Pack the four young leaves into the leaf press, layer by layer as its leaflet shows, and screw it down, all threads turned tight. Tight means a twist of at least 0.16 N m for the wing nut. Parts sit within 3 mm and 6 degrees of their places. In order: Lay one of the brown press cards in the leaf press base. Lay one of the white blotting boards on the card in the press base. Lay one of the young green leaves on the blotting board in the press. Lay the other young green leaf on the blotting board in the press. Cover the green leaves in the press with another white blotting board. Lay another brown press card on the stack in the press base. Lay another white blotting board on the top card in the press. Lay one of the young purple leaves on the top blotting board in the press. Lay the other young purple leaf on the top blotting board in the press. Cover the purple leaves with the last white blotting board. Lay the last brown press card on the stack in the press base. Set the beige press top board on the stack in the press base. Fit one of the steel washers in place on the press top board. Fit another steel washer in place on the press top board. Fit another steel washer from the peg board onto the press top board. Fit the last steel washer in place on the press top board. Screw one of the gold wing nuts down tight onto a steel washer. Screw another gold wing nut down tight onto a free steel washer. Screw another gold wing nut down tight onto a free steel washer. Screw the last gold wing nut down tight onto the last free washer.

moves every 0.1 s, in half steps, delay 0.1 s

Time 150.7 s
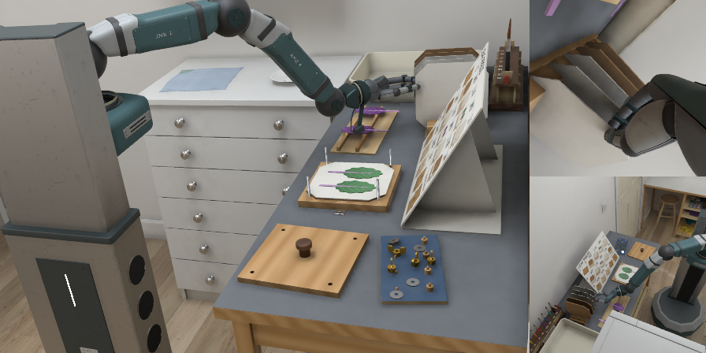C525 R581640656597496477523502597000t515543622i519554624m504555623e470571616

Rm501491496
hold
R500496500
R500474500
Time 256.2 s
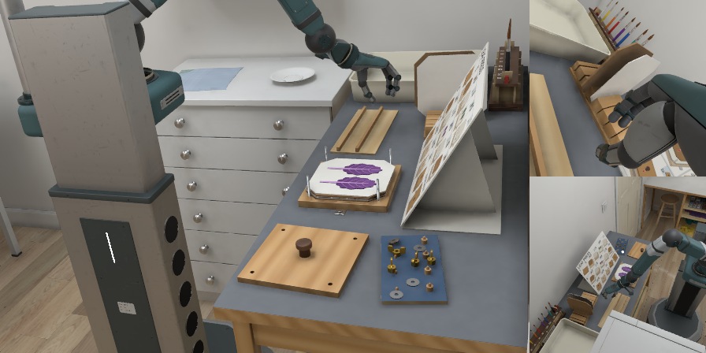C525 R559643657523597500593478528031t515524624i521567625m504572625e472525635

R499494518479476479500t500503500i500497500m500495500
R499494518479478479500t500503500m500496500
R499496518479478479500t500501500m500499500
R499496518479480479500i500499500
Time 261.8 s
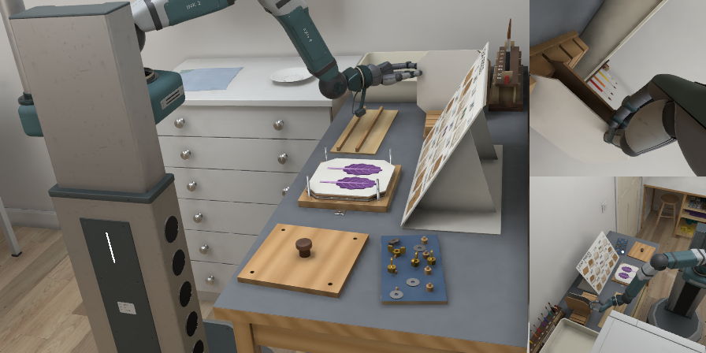C525 R586635673595496469531502595000t515542623i522552624m505553624e484557647

R440438514488494504500
R417444521484492505500
R403448524482490505500
R401450524482488505500
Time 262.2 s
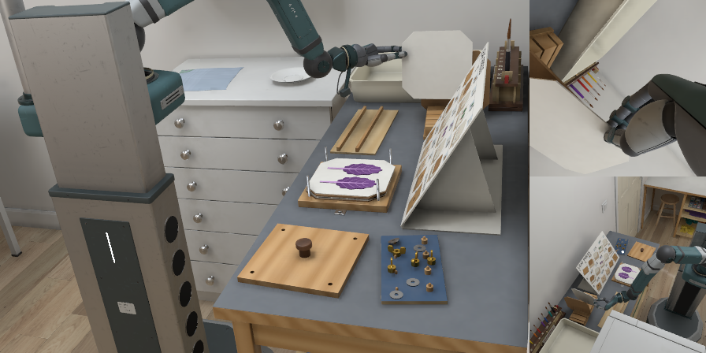C525 R575622677596496473527510596000t515542623i521552624m506553625e478540648

R401450522482488507500
R403450518480488507500
R404456504474488507500t507533481
R409466483470490509500
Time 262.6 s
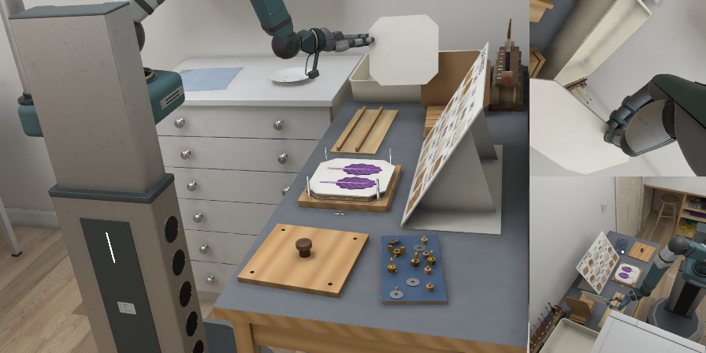C525 R557613682598498481519521596000t515542623i521552624m506553625e465522649

R426482457466496511500
R446496436464500511500
R461506421462502513500
R467510415463504515500
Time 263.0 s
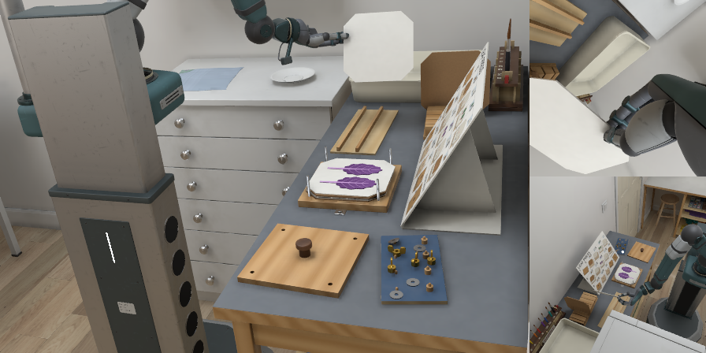C525 R538608675599501487511545588000t515542623i521552624m506553625e452509643

R471512409465504515500
R470514407465504517500
R470514407465504519500
R470514405467504521500
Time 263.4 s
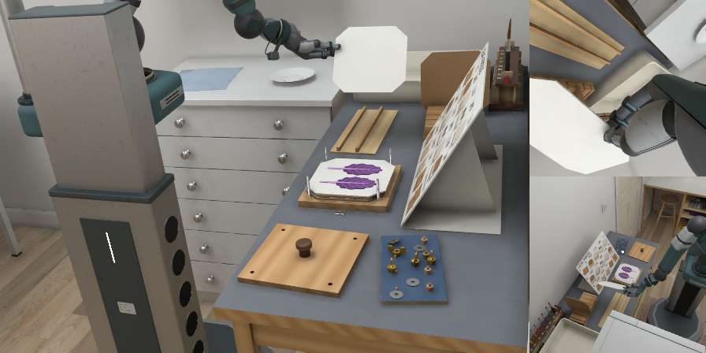C525 R531610658598508484507567574000t515542623i521552624m506553625e445503635

R470512403469504521500
R470514401469502523500
R468514399469502525500
R468514397471502529500
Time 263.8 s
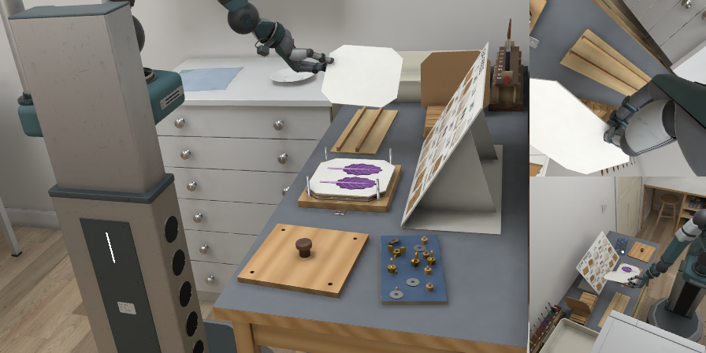C525 R524613640596519480496582557000t515542623i521552624m506553625e439498628

R468512395473502531500
R468512393475502531500
R468514389479502533500
R468514387481502535500
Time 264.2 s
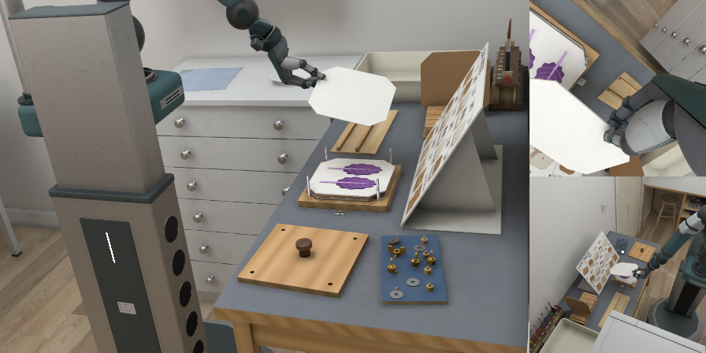C525 R517617620591534475478589540000t515542623i521552624m506553625e433496622

R466514385485502537500
R466514391489502534500
R477508425495502522500t508533481i498477487
R491504462498502510500
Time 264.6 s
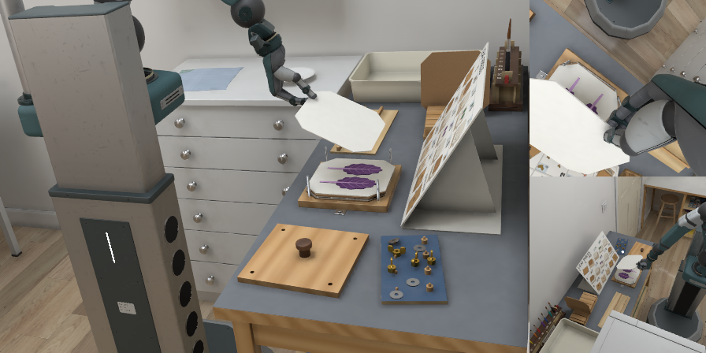C525 R510620599580551470457585531000t515542623i521552624m506553625e432496617

hold
hold
hold
hold
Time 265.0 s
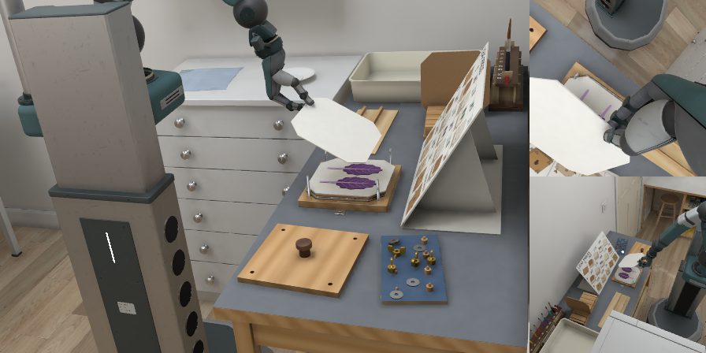C525 R508621594578555469454583530000t516542623i521552624m506553624e432496615

hold
R500500496
hold
hold
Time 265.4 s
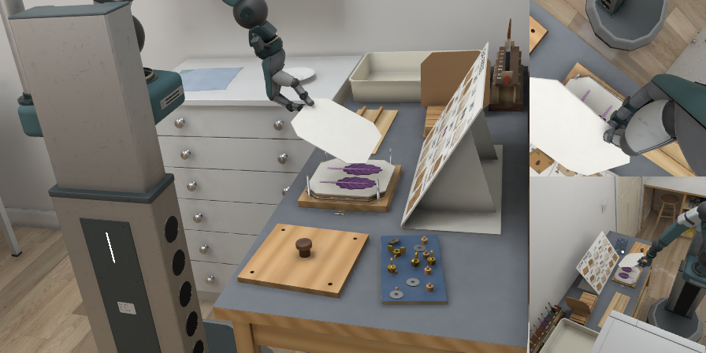C525 R508621594578555468454583530000t516542623i521552624m506553624e432496615

hold
R505538514498496490500
R509576528495492480500
R511590532495490478500
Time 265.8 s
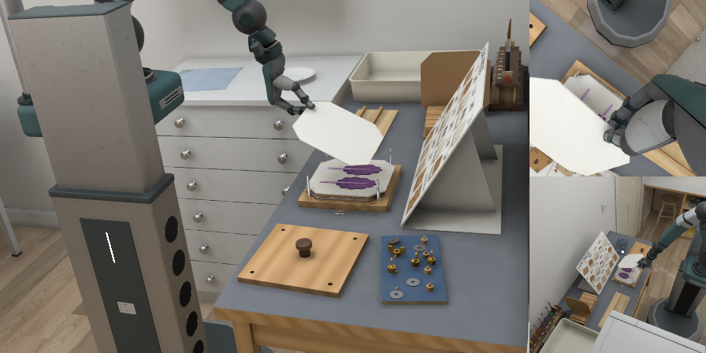C525 R509626595580551469457585529000t516542623i521552624m506553624e435497615

R511580528497492480500
R509560518497496486500
R506546508
R508538502500498498500
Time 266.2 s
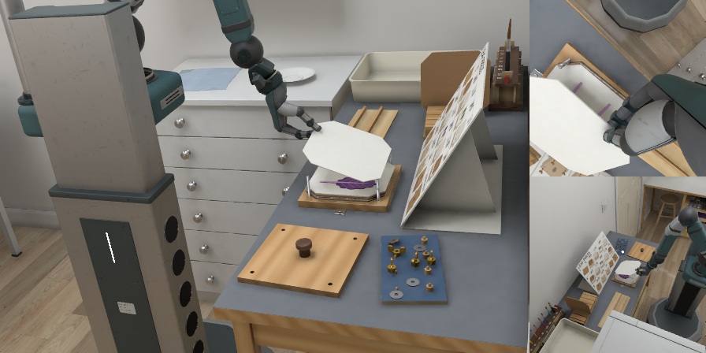C525 R512640600587541472466591525000t516542623i520553624m506553624e453506614

R508536500
R504534500498500492500
R498532502497500486500
R492530502499502480500
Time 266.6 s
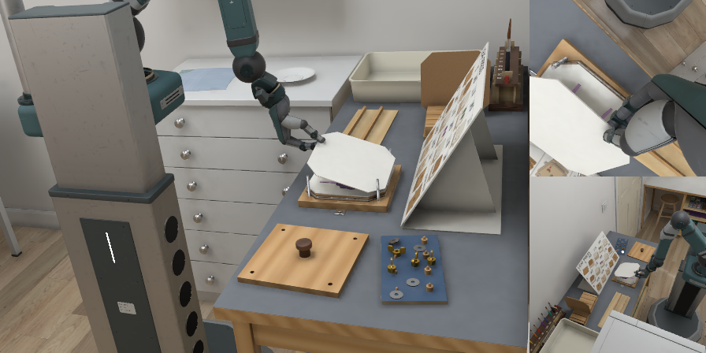C525 R513648599589537472469592525000t516542623i520553624m506553624e462513613

R492528504499502480500t506526487i499481491m499491496
R494518502499500486500t502509497i500493498m499497499
Rt500499500i500501500m500501500
R498500500t500497500i500503500m501503500
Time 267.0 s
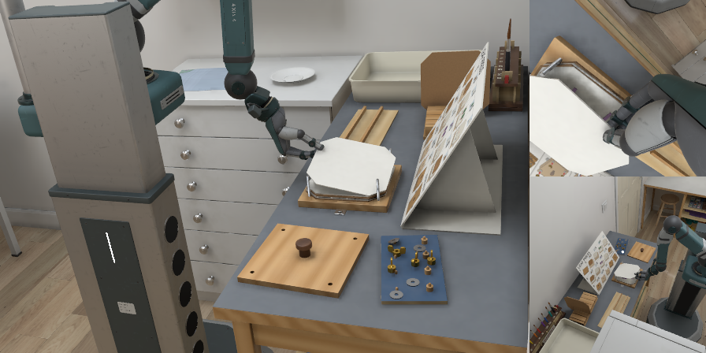C525 R512652600592527471480595524000t516541623i521553625m505553625e470521612

Rt500496499i500505499m501505499
hold
Rt500498500i500502500
hold
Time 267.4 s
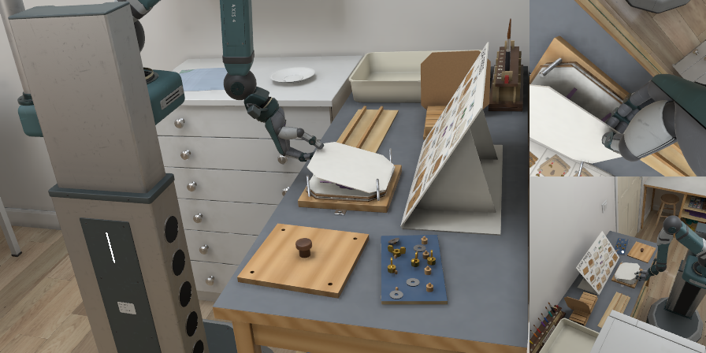C525 R512652600592527471480595524005t516538623i521557624m506558624e470521612

hold
hold
hold
hold
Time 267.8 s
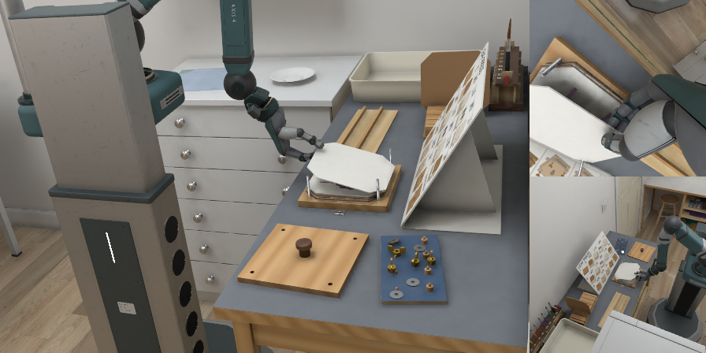C525 R512652600592527471480595524007t516537623i521558625m506559624e470521612

hold
hold
R500500502
hold
hold
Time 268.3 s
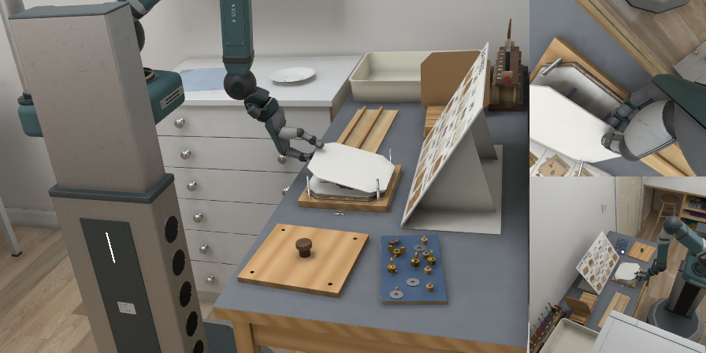C525 R512652600592527472480595524007t516537623i521558625m506559624e470521612

hold
R498512500500500506500
R496522500502500510500
R498526502502500512500
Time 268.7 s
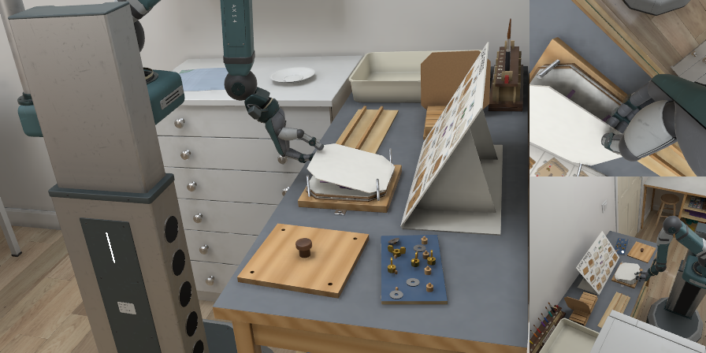C525 R512653600591529472477594524007t516537623i521558625m506559624e470522612

R496526502502500512500
R488516504500500510500
R482506507500498506500
R478498509500498506500
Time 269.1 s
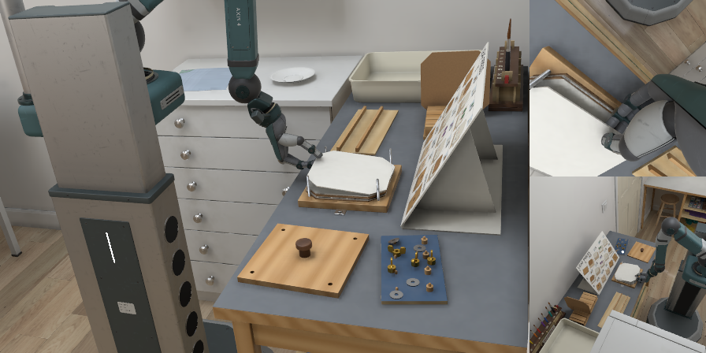C525 R510658601589536472471592525007t516537623i521558625m506559624e472524612

R476496509500498510500
R478488507503498516500t500499500
R480478507503500522500t500498501i500501501m499501501
R484460507503500526500i500502501
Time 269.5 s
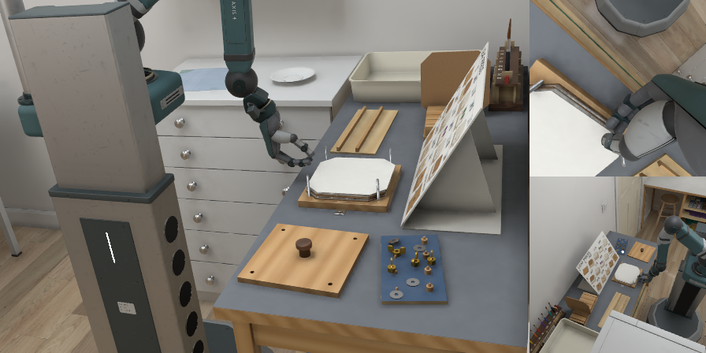C525 R506657602587542474464590526007t516537623i521558625m506559624e469520613

R490444504503500528500t500498501m498501501
R494436504503498528500
R494438502503500528500t500499500
R498460502503500518500
